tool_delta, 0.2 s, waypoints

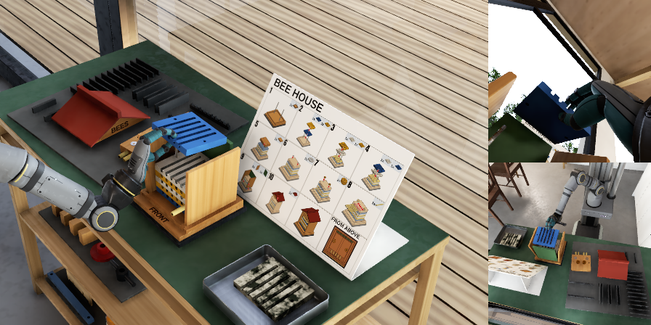R -153 913 1284, 77 3 64, 4 -100 -1, 11, tips 14 30 103, 18 52 105, 4 54 105. Base. Camera 1131, 0 60 80, 100 -1 0

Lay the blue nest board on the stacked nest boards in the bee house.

R499470501496500500489t503519492i499487495m500493497 B500500500
